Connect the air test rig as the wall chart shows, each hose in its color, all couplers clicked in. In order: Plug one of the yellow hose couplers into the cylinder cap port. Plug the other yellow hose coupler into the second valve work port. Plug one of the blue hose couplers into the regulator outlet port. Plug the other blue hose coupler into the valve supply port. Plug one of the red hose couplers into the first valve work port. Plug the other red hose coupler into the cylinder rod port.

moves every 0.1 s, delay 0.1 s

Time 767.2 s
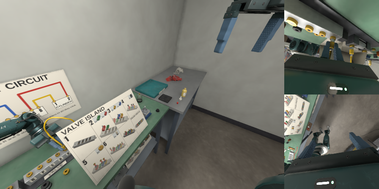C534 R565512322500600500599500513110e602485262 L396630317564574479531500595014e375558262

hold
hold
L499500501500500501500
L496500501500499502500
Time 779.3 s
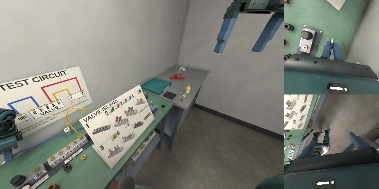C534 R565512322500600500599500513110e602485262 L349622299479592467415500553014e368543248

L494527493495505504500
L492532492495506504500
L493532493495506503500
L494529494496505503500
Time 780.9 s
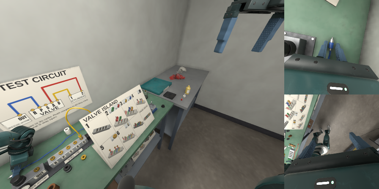C534 R565512322500600500599500513110e602485262 L344644294467584457422501562027e372553259

L499498500490499507500
L499498499488499508500
L500499499488499508500
L500500500489499507500
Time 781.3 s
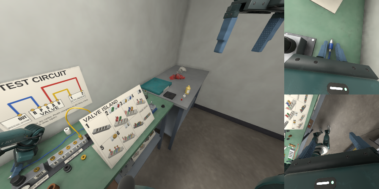C534 R565512322500600500599500513110e602485262 L344643293459571443420503561027e378557268

L499502499491499506500
L500503500494499504500
L500503500497500502500
L500502500498500501500
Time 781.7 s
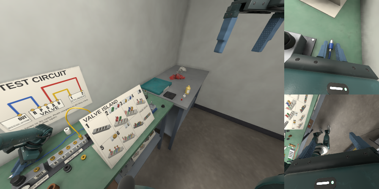C534 R565512322500600500599500513110e602485262 L344644293456562436419503559026e382561273

hold
hold
L500503500
L500503500501500500474
hold
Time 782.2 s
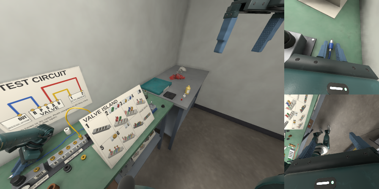C534 R565512322500600500599500513110e602485262 L344644294455561435419503559027e383563274

hold
hold
hold
hold
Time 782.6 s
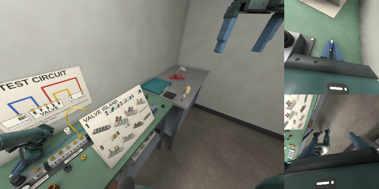C534 R565512322500600500599500513110e602485262 L344644294454561435419502559014e384562274

hold
hold
L502498498501500498500
L504494498502499496500
L506487497503499493500
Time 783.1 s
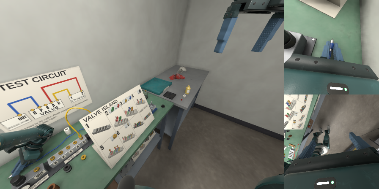C534 R565512322500600500599500513110e602485262 L344643293455562436419503559014e383562273

L510483497503500489500
L515479497503502483500
L519477497503505478500
L522476499503508474500
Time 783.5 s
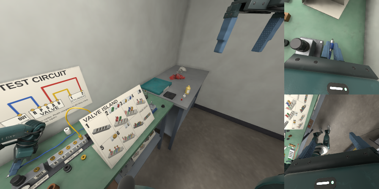C534 R565512322500600500599500513110e602485262 L350636292469573440423517561014e376553266

L524477501502510471500
L524480502502513470500
L523483502503515470500
L520487502505517470500
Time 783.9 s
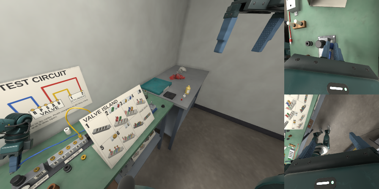C534 R565512322500600500599500513110e602485262 L362625292497585447454546576014e370547254

L517490502508518471500
L515494503511519473500
L514497503513519474500
L512498503513520474500
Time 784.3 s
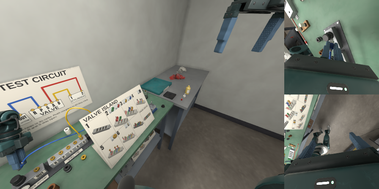C534 R565512322500600500599500513110e602485262 L368622294517589457493545589014e368546249

L512498503514520474500
L511499501514519475500
L510499501513517477500
L508500501511513481500
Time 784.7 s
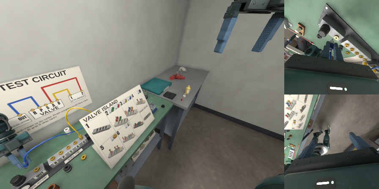C534 R565512322500600500599500513110e602485262 L373621294543584468537517592014e367548244

L506501500508510485500
L504501499505506490500
L502501500503503495500
hold
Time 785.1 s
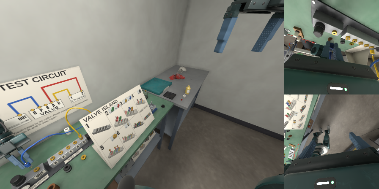C534 R565512322500600500599500513110e602485262 L375622294553579470547502588014e367550245

hold
hold
hold
hold
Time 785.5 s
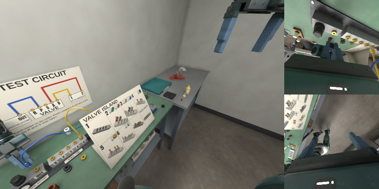C534 R565512322500600500599500513110e602485262 L375622294553579470548501588014e367550245

L501503500499500497500
L502507501498500495500
L502510501498500496500
L502510500
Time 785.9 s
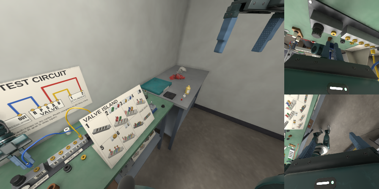C534 R565512322500600500599500513110e602485262 L376624295557576469548501588014e368551247

L501508500
L500507500
L500506500
L500506500
